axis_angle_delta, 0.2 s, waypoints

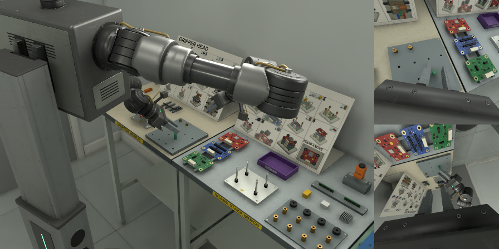R 399 -310 1107, 19 68 -71, -97 26 -1, 21. L 430 -115 928, 51 -49 -71, -69 -72 -1, 25. Base. Camera -597 -877 1774, 69 47 -54, 56 -83 -1

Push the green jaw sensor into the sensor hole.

right position: 0.0 0.0 0.0
left position: 0.1 0.1 -0.8; rotation: -0.65 0.26 -0.71 0.7
base: 0.0 0.0 0.0
